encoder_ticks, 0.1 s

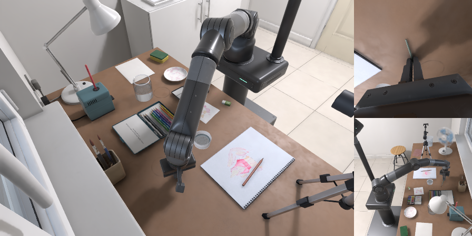R joints -23 66 9 51 -15 69 -37, 731 318 13, -5 -13 -99, 94 -34 0, 6. Camera 962 636 754, -40 -53 -74, -78 63 -3
1790,2804,2154,2631,1880,2834,1626,6

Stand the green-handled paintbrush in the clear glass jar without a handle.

1790,2806,2155,2629,1881,2838,1625,0
